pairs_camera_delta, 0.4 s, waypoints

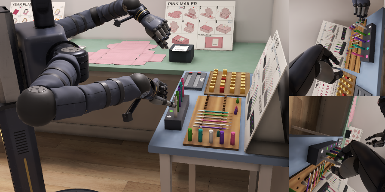R 88 26 1225, 80 37 48, -40 -28 87, 6, tips 15 32 125, 16 62 126, 6 43 72, -10 41 64, -22 40 58. L 78 -204 1448, 52 78 33, -40 -12 91, 9, tips 15 -30 124, 15 -63 125, 6 -44 74, -10 -40 66, -21 -39 60. Base. Camera 615, -5 -92 -39

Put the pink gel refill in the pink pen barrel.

R: position x=+41 y=-15 z=-21 rotation rx=-3.6 ry=+1.9 rz=+16.7 grip=-6 thumb thumb_x=+0 thumb_y=+4 thumb_z=+0 index index_x=+0 index_y=-3 index_z=-1 middle middle_x=+0 middle_y=+0 middle_z=+2 ring ring_x=+0 ring_y=+0 ring_z=+1 little little_x=+1 little_y=+0 little_z=+1 | L: position x=+1 y=+1 z=+0 rotation rx=-0.3 ry=-0.4 rz=-0.1 thumb thumb_x=+0 thumb_y=+0 thumb_z=+0 index index_x=+0 index_y=-1 index_z=+0 middle middle_x=+0 middle_y=+0 middle_z=-1 ring ring_x=+0 ring_y=+0 ring_z=+0 little little_x=+1 little_y=+0 little_z=-1 | base forward=+0 left=+0 turn_left=+0.1
